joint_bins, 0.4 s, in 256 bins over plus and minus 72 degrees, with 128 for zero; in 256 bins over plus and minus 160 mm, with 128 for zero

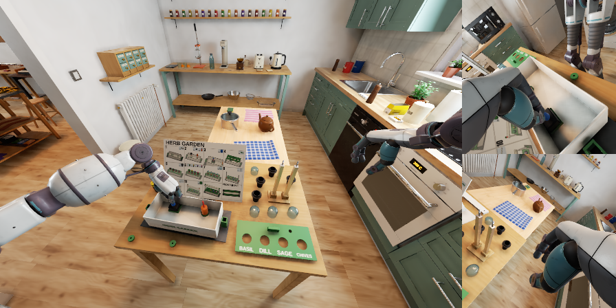R joints 102 85 -84 122 73 -60 31, 596 -404 343, 0 0 -100, 98 18 0, 35, tips 21 30 153, 34 85 155, 9 86 154. L joints 46 62 -42 102 101 -81 -82, 530 330 88, 0 0 -100, 31 95 0, 0, tips 19 -47 153, 26 -61 154, 9 -54 88. Torso joints 529. Base. Camera 160 10 714, 75 9 -65, 12 -99 0

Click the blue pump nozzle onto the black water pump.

128 128 128 128 128 128 128 75 128 128 128 128 128 128 128 128 128 128 128 128 129 128 128 128 1 128 126 128 128 131 127 128 128 129 128 128 128 128
